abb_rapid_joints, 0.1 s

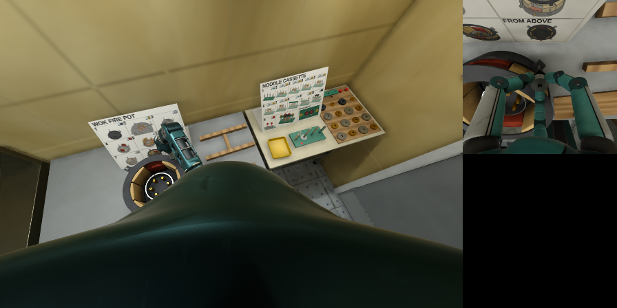R joints -32 21 76 28 -69 134, 451 289 135, -1 -1 -100, -26 -97 1, 21, tips 0 -19 152, 16 9 152, -17 10 153. Torso joints 839. Base. Camera 91 0 911, 41 -1 -91, -2 -100 0
MoveAbsJ [-32.1,21.0,76.4,27.9,-69.2,133.9], vmax, fine, tool0;
g_MoveTo 21.3;
Set_thumb [0.0,-18.8,151.8];
Set_index [15.6,9.0,151.9];
Set_middle [-17.3,10.0,152.7];
Set_torso [839.4];
Set_base [0.0,0.0,0.0];

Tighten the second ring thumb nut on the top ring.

MoveAbsJ [-35.8,17.5,81.9,10.4,-60.7,164.5], vmax, fine, tool0;
g_MoveTo 6.7;
Set_thumb [0.0,4.2,139.8];
Set_index [-11.4,-7.0,132.9];
Set_middle [12.7,-8.0,131.7];
Set_base [-0.1,0.0,0.0];
